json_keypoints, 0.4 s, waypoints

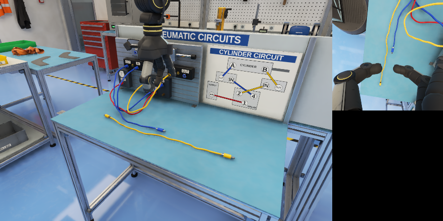R 564 -319 1007, 0 1 -100, 100 7 0, 26, tips 0 -26 158, 30 124 157, 0 24 160, -30 125 157. Base. Camera -16 -624 1268, 80 36 -48, 41 -91 -1
{"arm": {"points": [564.4, -320.6, 1126.6, 540.9, -321.1, 1006.7, 587.0, -317.8, 1006.6], "thumb": [0.0, -25.8, 157.6], "index": [30.3, 124.3, 157.3], "middle": [0.0, 23.8, 159.9], "ring": [-30.3, 125.1, 156.7]}, "base": [0.0, 0.0, 0.000]}

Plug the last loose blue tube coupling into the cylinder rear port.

{"arm": {"points": [599.5, -340.6, 1041.8, 576.3, -341.4, 921.8, 622.7, -340.2, 921.8], "thumb": [0.0, -25.1, 158.2], "index": [30.3, 124.6, 157.0], "middle": [0.0, 23.4, 159.9], "ring": [-30.3, 125.8, 156.0]}}
